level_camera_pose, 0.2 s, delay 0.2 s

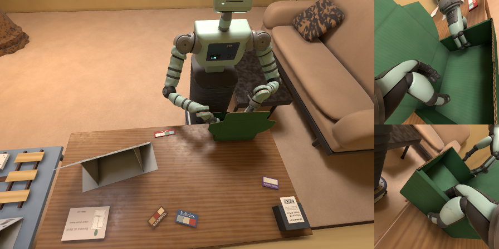R 190 973 615, -5 100 -1, 100 5 2, 10, tips 13 28 103, 17 50 103, 4 51 102. L 370 900 617, 0 100 -1, 60 1 80, 40, tips 13 -13 105, 18 -66 105, 4 -66 105. Base. Camera 1769, 1 84 54, 100 -2 0
R548743404495600499600505502010t500500500i500500500m500500500 L593725404500600499560501580040t500500500i500500500m500500500 B500500500

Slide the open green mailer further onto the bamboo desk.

R548743404496600500600504500035t500488501i500512502m500513502 L598723405500600500577500564013t501487497i499510499m500506499
